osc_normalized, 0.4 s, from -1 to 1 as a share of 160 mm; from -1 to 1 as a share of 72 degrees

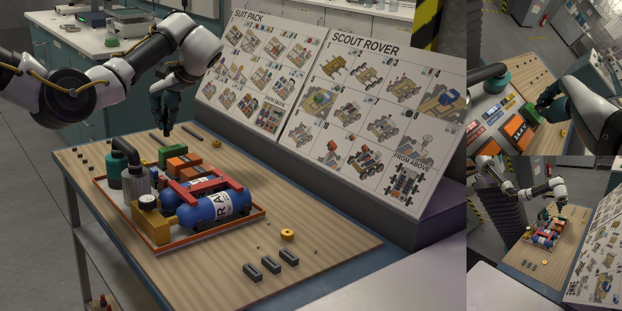R 509 -357 116, 3 4 -100, 20 98 5, 2, tips 15 36 124, 24 52 125, 6 55 125, -10 43 56, -22 42 51. Base. Camera -397 -997 535, 81 41 -42, 45 -89 0

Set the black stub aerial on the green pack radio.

[0.023, 0.042, -0.111, 0.007, -0.005, 0.133, 1.00, 0.000, 0.000, 0.000, 0.000, 0.000, 0.000, 0.000, 0.000, 0.000, 0.000, 0.000, 0.000, 0.000, 0.000, 0.000, 0.000, 0.000, 0.000]
